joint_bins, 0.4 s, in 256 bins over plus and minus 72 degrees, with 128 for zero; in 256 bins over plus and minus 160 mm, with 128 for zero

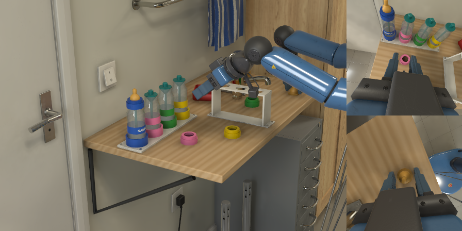R joints 32 -14 112 -20 -99 89, 264 -422 23, -20 -28 -94, -82 57 0, 46. L joints -11 -8 124 8 -66 -9, 523 105 179, 72 -26 -64, -34 -94 0, 29. Torso joints 800. Base. Camera 260 1647 731, 20 -91 -37, -98 -21 -2

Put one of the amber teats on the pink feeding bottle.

128 128 128 128 128 128 76 128 128 128 128 128 128 79 128 128 128 128
